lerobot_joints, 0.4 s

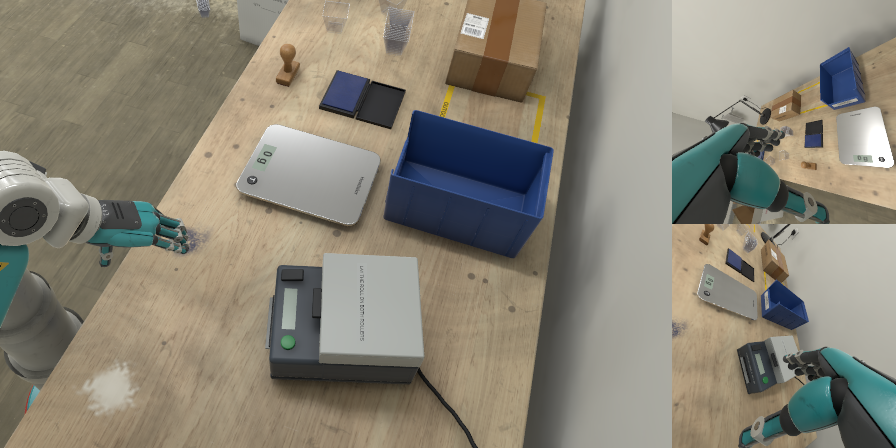R joints -7 61 44 131 71 -100 18, 257 -303 278, 0 0 -100, 100 0 0, 63, tips 10 -8 81, 14 69 82, 3 70 83, -8 70 80, -19 69 68. L joints 125 -5 -86 42 -95 90 -134, 416 -33 446, 0 0 -100, -100 0 0, 63, tips 10 8 81, 14 -69 82, 3 -70 83, -8 -70 80, -19 -69 68. Torso joints 520. Camera 266 -670 810, 30 48 -83, 89 -45 6
{"right_j1.pos": -6.5, "right_j2.pos": 60.6, "right_j3.pos": 44.4, "right_j4.pos": 130.7, "right_j5.pos": 71.4, "right_j6.pos": -99.6, "right_j7.pos": 18.0, "right_grip.pos": 100, "right_thumb_x.pos": 9.8, "right_thumb_y.pos": -7.6, "right_thumb_z.pos": 81.3, "right_index_x.pos": 13.9, "right_index_y.pos": 69.4, "right_index_z.pos": 82.1, "right_middle_x.pos": 2.6, "right_middle_y.pos": 69.8, "right_middle_z.pos": 82.7, "right_ring_x.pos": -8.3, "right_ring_y.pos": 70.1, "right_ring_z.pos": 80.3, "right_little_x.pos": -18.6, "right_little_y.pos": 68.6, "right_little_z.pos": 67.6, "left_j1.pos": 125.3, "left_j2.pos": -4.5, "left_j3.pos": -86.5, "left_j4.pos": 42.0, "left_j5.pos": -95.2, "left_j6.pos": 90.0, "left_j7.pos": -133.5, "left_grip.pos": 100, "left_thumb_x.pos": 9.9, "left_thumb_y.pos": 7.6, "left_thumb_z.pos": 81.3, "left_index_x.pos": 13.9, "left_index_y.pos": -69.4, "left_index_z.pos": 82.1, "left_middle_x.pos": 2.6, "left_middle_y.pos": -69.7, "left_middle_z.pos": 82.7, "left_ring_x.pos": -8.3, "left_ring_y.pos": -70.2, "left_ring_z.pos": 80.2, "left_little_x.pos": -18.6, "left_little_y.pos": -68.6, "left_little_z.pos": 67.6, "t1.pos": 520.1}

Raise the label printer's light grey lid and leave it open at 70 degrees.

{"right_j1.pos": -3.7, "right_j2.pos": 60.8, "right_j3.pos": 43.9, "right_j4.pos": 130.5, "right_j5.pos": 72.1, "right_j6.pos": -101.7, "right_j7.pos": 18.3, "right_grip.pos": 100, "right_thumb_x.pos": 9.8, "right_thumb_y.pos": -7.6, "right_thumb_z.pos": 81.3, "right_index_x.pos": 13.9, "right_index_y.pos": 69.4, "right_index_z.pos": 82.1, "right_middle_x.pos": 2.6, "right_middle_y.pos": 69.8, "right_middle_z.pos": 82.7, "right_ring_x.pos": -8.3, "right_ring_y.pos": 70.0, "right_ring_z.pos": 80.3, "right_little_x.pos": -18.6, "right_little_y.pos": 68.6, "right_little_z.pos": 67.6, "left_j1.pos": 126.3, "left_j2.pos": -5.5, "left_j3.pos": -86.3, "left_j4.pos": 39.7, "left_j5.pos": -94.7, "left_j6.pos": 90.6, "left_j7.pos": -135.0, "left_grip.pos": 100, "left_thumb_x.pos": 9.9, "left_thumb_y.pos": 7.6, "left_thumb_z.pos": 81.3, "left_index_x.pos": 13.9, "left_index_y.pos": -69.4, "left_index_z.pos": 82.1, "left_middle_x.pos": 2.6, "left_middle_y.pos": -69.7, "left_middle_z.pos": 82.7, "left_ring_x.pos": -8.3, "left_ring_y.pos": -70.2, "left_ring_z.pos": 80.2, "left_little_x.pos": -18.6, "left_little_y.pos": -68.6, "left_little_z.pos": 67.6, "t1.pos": 508.3}
